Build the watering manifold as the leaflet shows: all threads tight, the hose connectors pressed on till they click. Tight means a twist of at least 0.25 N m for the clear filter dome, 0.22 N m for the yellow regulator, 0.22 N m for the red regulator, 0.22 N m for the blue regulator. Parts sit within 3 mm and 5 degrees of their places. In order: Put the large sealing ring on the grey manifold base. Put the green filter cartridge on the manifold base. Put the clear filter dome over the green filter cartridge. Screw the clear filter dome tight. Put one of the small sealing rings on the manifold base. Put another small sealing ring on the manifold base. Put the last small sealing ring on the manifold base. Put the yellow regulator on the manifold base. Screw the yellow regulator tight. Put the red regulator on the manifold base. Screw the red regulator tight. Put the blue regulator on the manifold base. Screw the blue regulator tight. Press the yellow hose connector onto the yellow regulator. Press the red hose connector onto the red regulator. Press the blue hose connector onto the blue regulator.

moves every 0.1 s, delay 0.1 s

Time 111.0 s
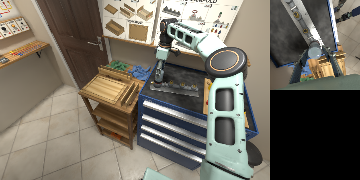C546 R540617402500600500485500401060e563548317

R499500500500445500500e506508502
R500500500500446500500
R501500501500446500500
R500500501500445500500
R500500500500445500500
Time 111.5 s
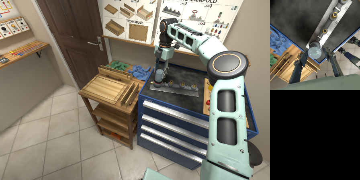C546 R540617402500600500570500429060e565551318

R500500500500445500500e504507502
R500500500500449500500
R500500500500468500500
hold
hold
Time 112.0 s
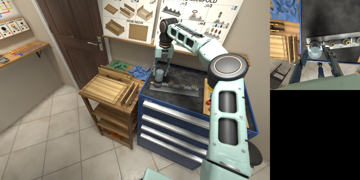C546 R540616402500600500600500492060e566553318

R500500500500500500484
hold
hold
hold
hold
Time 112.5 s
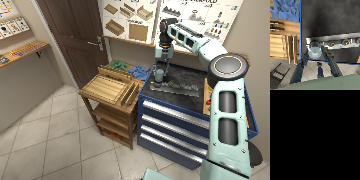C546 R540616402500600500600500492051e566553318

R500500500500501500492
R500500500500504500500
R500500500500521500500
R500501500500540500500
R500501500500548500500e499497499
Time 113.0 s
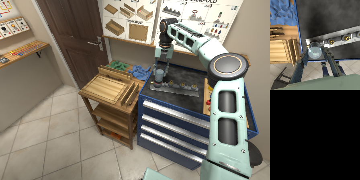C546 R540616402500600500592500461050e566552318

R500501500500550500500
R500501500500549500500
R500501499500550500500
R500500499500551500500e498496499
R501500499500550500500
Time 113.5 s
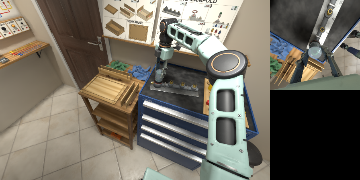C546 R540617402500600500522500402050e564550317

R501500499500550500500
R501500499500549499500
R501500499500541499500
R501500498500534500500e500497499
R501500498500531500500
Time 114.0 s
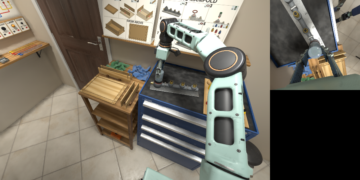C546 R540616402500600500445500417051e562547316

R500500498499529500500
R499500499499519500500
R499500500499507500504
hold
R499500499500502500500
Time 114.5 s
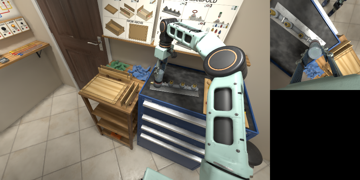C546 R540616402500600500425500434049e561547316

hold
hold
R500500500500500500500
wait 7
R500500500500500500515
R500500500500500500510
hold
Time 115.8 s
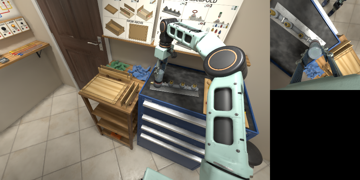C546 R540616402500600500425500434060e561547317

hold
hold
R500500500500492500500
R500500499500479500500
R500500499500470500500
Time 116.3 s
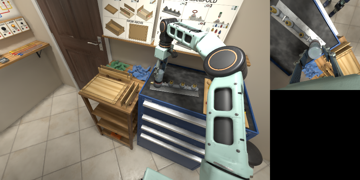C546 R540616402500600500435500424060e562547316

R500500500500467500500
R500496500500474500500
R501490500500487499500
R507484498499493497500
R515480496498493495489
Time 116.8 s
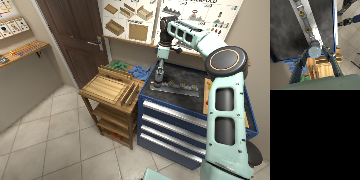C546 R542612401502600500469500405060e561546316

R524483494498490493500
R530491492498487491500
R533498491498485490500e512492492
R534499492499485489500e515491490
R534499491500485489500
